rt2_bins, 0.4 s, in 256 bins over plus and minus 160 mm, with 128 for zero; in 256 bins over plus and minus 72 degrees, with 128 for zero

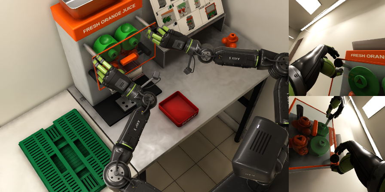R 683 -122 407, 100 0 0, 0 88 48, 45, tips 15 16 124, 23 76 125, 6 77 125, -10 41 64, -22 40 58. L 682 133 406, 100 1 0, 1 -60 -80, 45, tips 15 -17 124, 24 -77 125, 6 -77 125, -10 -40 65, -21 -40 57. Base. Camera -82 515 1305, 48 -36 -80, -62 -78 -2

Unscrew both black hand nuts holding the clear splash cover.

0 128 128 128 212 129 128 134 128 128 128 128 128 128 128 128 128 128 127 129 129 127 128 129 128 128 212 129 128 135 128 128 128 128 128 128 128 128 128 128 128 128 127 128 129 128 128 128
